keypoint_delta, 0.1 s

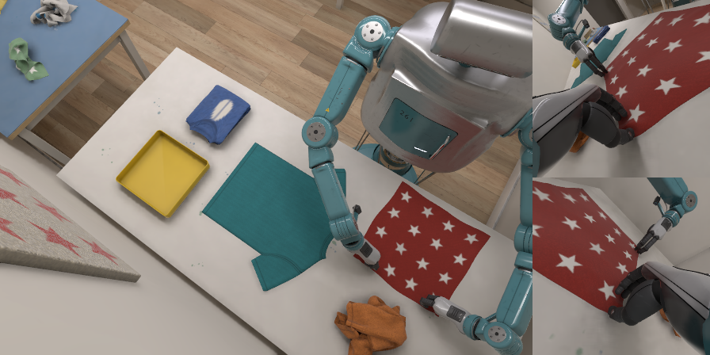R 267 1181 152, 0 100 -1, 77 0 -64, 26, tips 15 28 123, 21 68 124, 4 71 125. L 476 1181 -9, 0 100 0, 81 0 -59, 27, tips 16 -28 123, 21 -69 125, 5 -71 125. Base. Camera 1196, -4 94 35, 100 5 0

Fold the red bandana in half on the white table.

R502501498521500483481500517t503530489i499481494m500489497 L498502502479500515523500484t503470488i499521493m500512496 B500500500
